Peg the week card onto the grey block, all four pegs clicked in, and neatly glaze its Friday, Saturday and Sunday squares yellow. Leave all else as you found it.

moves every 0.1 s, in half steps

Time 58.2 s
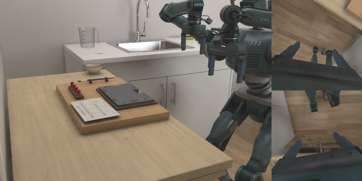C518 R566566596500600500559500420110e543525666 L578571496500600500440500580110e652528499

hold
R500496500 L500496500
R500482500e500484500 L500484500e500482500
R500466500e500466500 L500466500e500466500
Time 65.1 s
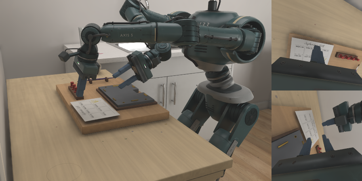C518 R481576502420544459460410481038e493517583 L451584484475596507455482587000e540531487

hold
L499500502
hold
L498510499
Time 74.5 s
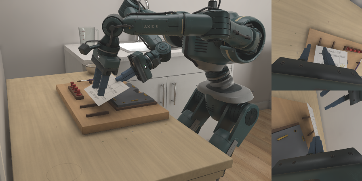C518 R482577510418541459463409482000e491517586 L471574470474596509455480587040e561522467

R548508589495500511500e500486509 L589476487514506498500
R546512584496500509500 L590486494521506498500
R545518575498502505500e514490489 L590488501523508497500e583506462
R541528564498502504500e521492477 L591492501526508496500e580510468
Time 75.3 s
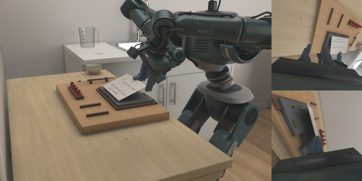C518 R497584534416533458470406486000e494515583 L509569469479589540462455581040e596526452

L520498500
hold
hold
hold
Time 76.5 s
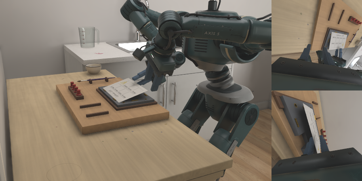C518 R496586534416533458470406486021e494517582 L512569469480588543463453580040e597527452

R500508500500500500517
R500508500
R498508499500500500517
R498508499
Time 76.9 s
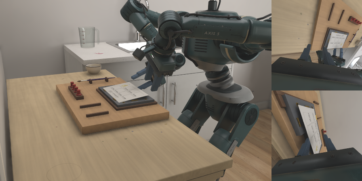C518 R496588534416533457470406486050e494518581 L512569469480588543463453580040e597527452

R498508499500500500516
R496508498
R496508498
R505504502
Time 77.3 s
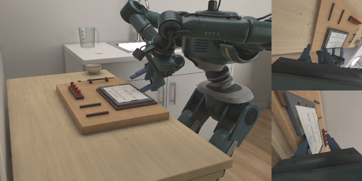C518 R496590534416533458470406486062e494519581 L511569469480588543463453580040e597527452

R515498507
R520492509
R518490508
R511494505
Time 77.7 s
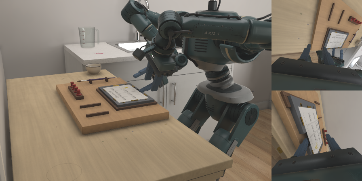C518 R500588535416533458470406485062e495519580 L512569469480588543463453580040e597527452

R504498502
hold
hold
R498470499507502490495
R494442499512502479500
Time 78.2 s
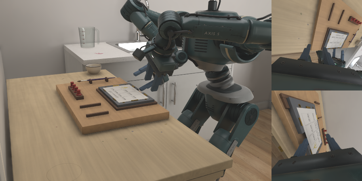C518 R500586535416536459468407484062e494517581 L512569469480588543463453580040e597527452

R472442494517500468500
R450462489519500462495
R431480482519502458500
R426490480520502456495
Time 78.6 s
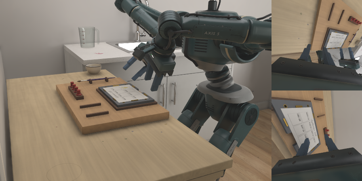C518 R489577533431565467441424473048e486509602 L512569469480588543463453580040e597527452

R424494479521500457500
R423494481521500457495
R421496480520500456500
R419500479520500456495
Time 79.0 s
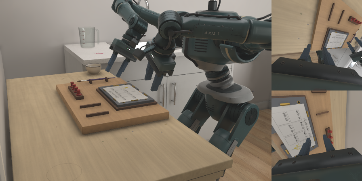C518 R472576529456587479421451464038e481512612 L512569469480588543463453580040e597527452

R419506481521500459500
R417512480520500461495
R421518480517500466500
R425524482515500472500
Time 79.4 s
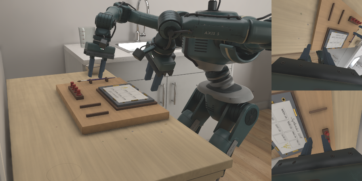C518 R458578526479597490411477460032e480521605 L511569469480588542463453580040e597527452

R441520485512500479500
R460514491508502486500
R474508495505502494500
R480508495502500495500
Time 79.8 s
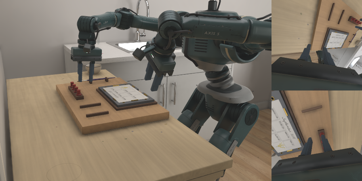C518 R448582523492600497409492459032e483528594 L512569469480588542463453580040e597527452

R480508495502500495500
R478508495503500493500
R478508495505500494500
R477508492505500494500
